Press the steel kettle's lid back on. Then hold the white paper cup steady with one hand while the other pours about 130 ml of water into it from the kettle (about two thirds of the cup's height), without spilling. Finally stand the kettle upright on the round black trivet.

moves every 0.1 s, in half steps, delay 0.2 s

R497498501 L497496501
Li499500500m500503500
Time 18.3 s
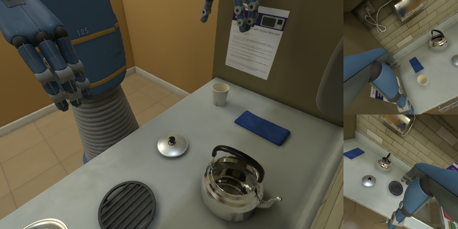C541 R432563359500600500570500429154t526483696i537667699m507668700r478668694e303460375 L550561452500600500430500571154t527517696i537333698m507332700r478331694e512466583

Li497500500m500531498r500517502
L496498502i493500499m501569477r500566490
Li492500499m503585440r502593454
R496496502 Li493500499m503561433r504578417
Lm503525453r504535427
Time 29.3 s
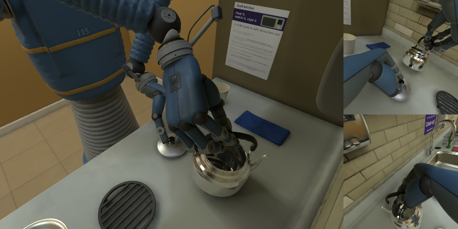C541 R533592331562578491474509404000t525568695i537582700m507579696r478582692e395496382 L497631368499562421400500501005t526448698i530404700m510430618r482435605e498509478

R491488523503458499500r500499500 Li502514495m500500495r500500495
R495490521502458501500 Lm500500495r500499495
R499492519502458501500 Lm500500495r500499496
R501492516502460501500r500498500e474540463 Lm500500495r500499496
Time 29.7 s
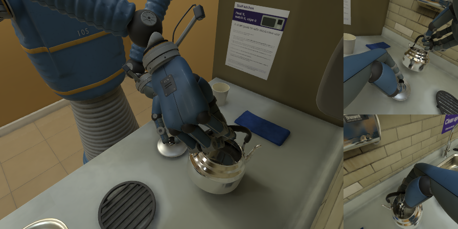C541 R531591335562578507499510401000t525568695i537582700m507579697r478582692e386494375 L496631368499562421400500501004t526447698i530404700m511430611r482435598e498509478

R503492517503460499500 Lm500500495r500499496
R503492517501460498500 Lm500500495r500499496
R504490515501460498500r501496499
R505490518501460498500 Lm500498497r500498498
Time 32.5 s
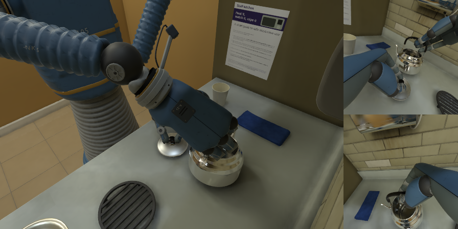C541 R533598343544578544561511421000t522569695i532583700m507580698r478580693e376519361 L497631369499562421400500501005t526447698i529404700m511428601r481432590e498509478

R500504507t499497500i499502500m500503500r500503500
Rt499497499i498506500m500505500r500505500
Rt501494500i499511499m500509500r500511500 L499496504
Rt505482501i500523498m500510500r500516500
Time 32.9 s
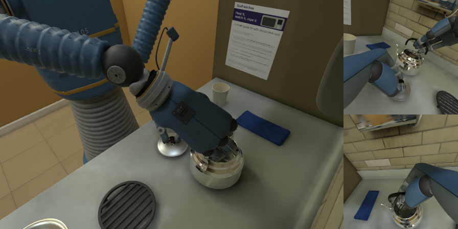C541 R534599343544578544561511421000t521564696i532584701m507583698r478582693e376520361 L497631369499562421400500501005t526447698i529404700m511428601r481432590e498509478

Rt506468502i504526497m500517501r500522501
Rt503469501i504520499m500522501r500525501
Rt501479501i504519501m500527502r500517501
R498498503t500492501m500520501r500516500
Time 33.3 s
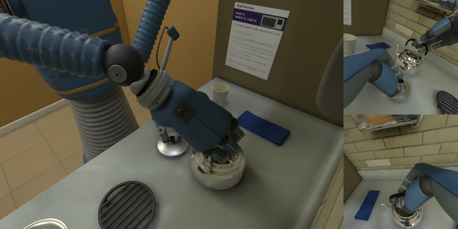C541 R534599344544578544561510421038t526540697i533609699m507598698r478603693e377520361 L497631369499562421400500501005t526447698i529404700m511428601r481432590e498509478

R498494503i502507500
R489480498
R481462489i501500500
R471438478
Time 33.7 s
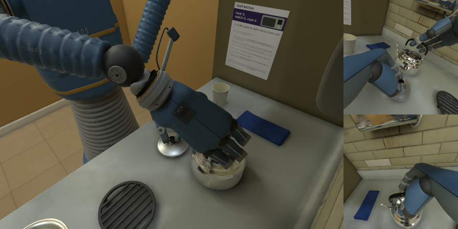C541 R534599344544578544561511421070t526526698i536623699m507622700r478622694e376520361 L497631369499562421400500501005t526447698i529404700m511428601r481432590e498509478

R465424476499496497500
R468424490496488488500
R473436508492480480500
R480454518488476472500 Lt501485496i502514496r500499500
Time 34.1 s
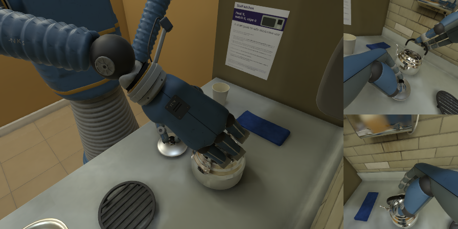C541 R529589339545578544561509421071t526526698i537623700m507623700r478623694e369515358 L496631369499562421400500501005t526447698i529404700m511428601r481432590e498509478

R485462519485478465500e450570471
R481470506479482464500e446568473
R475474495479488464500
R474478489480494469500
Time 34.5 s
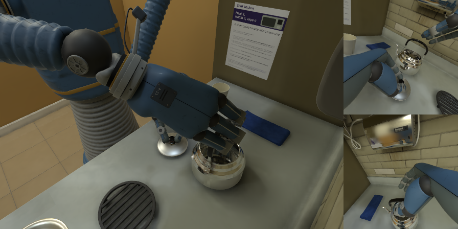C541 R526581341551574544571492430071t526526698i537623700m507623700r478623694e358520353 L497631369499562421400500501005t526447698i529404700m511428601r481431590e498509478

R477484491486498478500
R483488496489500485500
R487490508491500489500e505476503
R487490505489500488500e521442515
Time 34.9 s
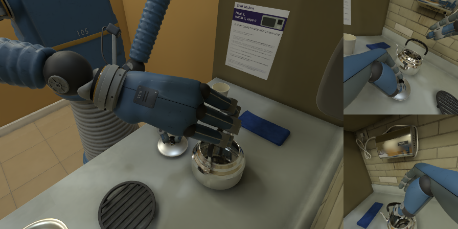C541 R523578338563568538570471435071t526526698i537623700m507623700r478623694e351520351 L496631369499562421400500501005t525446698i529404700m511428601r481431590e498509478

R481482496484504484500
R470478480479508481500
R459476472476510479500 L499492504
R452472464473512476500 L501476503
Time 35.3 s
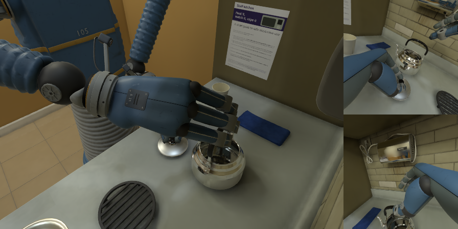C541 R521576335569564532566460437071t526526698i537623700m507623700r478623694e354503355 L497631369499562421400500501005t525446698i529404700m511428601r481431590e498509478

R444474462470512477500 L499456502500498500500
R432484458466514479500 L500430500500492500500
R417502458464514485500 L502412501500482500500
R406524460463516497500 L504402501500472500500
